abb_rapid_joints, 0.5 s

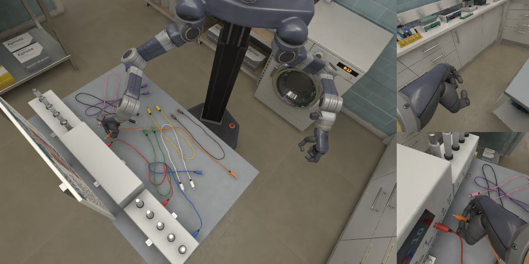R joints 58 59 -73 80 24 -101 140, 536 -445 45, 47 0 -88, -48 -84 -26, 2, tips 18 34 106, 18 57 108, 6 45 62, -10 43 56, -22 42 51. L joints 101 63 -81 113 59 -65 51, 443 399 131, 24 -35 -91, -82 -57 0, 9, tips 17 -30 106, 18 -65 108, 7 -43 74, -10 -40 66, -21 -39 60. Torso joints 581. Base. Camera 920 -46 982, -48 -2 -88, -22 97 10
T_ROB_R: MoveAbsJ [57.6,58.7,-72.5,80.5,24.4,-100.7,140.4], vmax, fine, tool0;
T_ROB_R: g_MoveTo 1.8;
T_ROB_R: Set_thumb [18.3,34.3,105.7];
T_ROB_R: Set_index [18.4,57.4,107.9];
T_ROB_R: Set_middle [6.3,44.8,62.5];
T_ROB_R: Set_ring [-10.1,42.8,56.0];
T_ROB_R: Set_little [-22.0,41.7,50.7];
T_ROB_L: MoveAbsJ [100.8,63.4,-81.0,113.2,58.6,-65.0,51.0], vmax, fine, tool0;
T_ROB_L: g_MoveTo 9.2;
T_ROB_L: Set_thumb [17.0,-29.6,106.2];
T_ROB_L: Set_index [17.5,-64.6,107.7];
T_ROB_L: Set_middle [6.5,-43.0,74.4];
T_ROB_L: Set_ring [-10.0,-40.0,66.2];
T_ROB_L: Set_little [-21.0,-39.4,59.6];
Set_torso [580.7];
Set_base [0.0,0.0,0.0];

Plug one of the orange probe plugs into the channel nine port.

T_ROB_R: MoveAbsJ [54.4,60.9,-70.5,73.9,26.0,-98.0,136.7], vmax, fine, tool0;
T_ROB_R: g_MoveTo 0.3;
T_ROB_R: Set_thumb [18.9,39.9,102.9];
T_ROB_R: Set_index [19.4,51.8,105.1];
T_ROB_R: Set_middle [6.3,44.8,62.8];
T_ROB_R: Set_ring [-10.3,43.0,56.0];
T_ROB_R: Set_little [-21.4,41.1,51.2];
T_ROB_L: g_MoveTo 9.5;
T_ROB_L: Set_index [17.5,-64.3,107.5];
T_ROB_L: Set_middle [6.5,-43.3,74.0];
T_ROB_L: Set_ring [-10.0,-39.9,66.2];
T_ROB_L: Set_little [-20.7,-39.4,59.6];
Set_base [0.1,0.2,0.0];
